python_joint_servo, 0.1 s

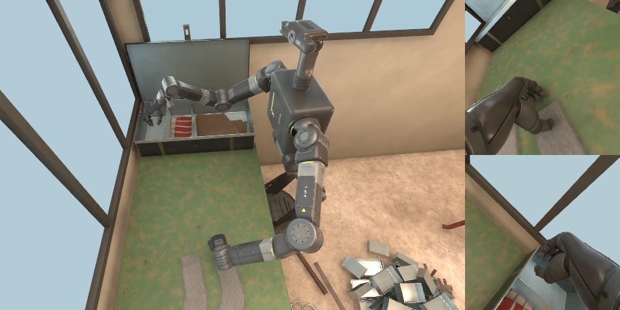R joints 51 16 -17 81 23 -85 7, 630 -209 1064, 7 1 -100, 99 14 7, 17, tips 15 31 124, 21 63 125, 4 63 125, -13 63 122, -27 65 110. L joints 48 67 -79 77 120 -54 -93, 373 397 816, -2 6 -100, -15 99 6, 54, tips 15 -12 124, 21 -81 125, 4 -81 125, -12 -82 122, -28 -84 110. Torso joints 392. Base. Camera 392 777 1933, -10 -63 -77, -99 16 0
right.servo_j([0.889, 0.278, -0.305, 1.414, 0.404, -1.487, 0.130])
right.gripper.move(0.017)
right.move_thumb(0.015, 0.031, 0.124)
right.move_index(0.021, 0.063, 0.125)
right.move_middle(0.004, 0.063, 0.125)
right.move_ring(-0.013, 0.063, 0.122)
right.move_little(-0.027, 0.065, 0.110)
left.servo_j([0.830, 1.174, -1.384, 1.339, 2.100, -0.945, -1.630])
left.gripper.move(0.054)
left.move_thumb(0.015, -0.012, 0.124)
left.move_index(0.021, -0.081, 0.125)
left.move_middle(0.004, -0.081, 0.125)
left.move_ring(-0.012, -0.082, 0.122)
left.move_little(-0.028, -0.084, 0.110)
torso.move(0.392)
base.move(0.000, 0.000, 0.000)

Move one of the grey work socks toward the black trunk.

right.move_middle(0.004, 0.064, 0.125)
right.move_little(-0.027, 0.066, 0.110)
left.servo_j([0.827, 1.173, -1.386, 1.334, 2.094, -0.941, -1.631])
left.gripper.move(0.044)
left.move_thumb(0.015, -0.017, 0.124)
left.move_index(0.021, -0.076, 0.125)
left.move_middle(0.004, -0.077, 0.125)
left.move_ring(-0.012, -0.078, 0.122)
left.move_little(-0.028, -0.081, 0.110)
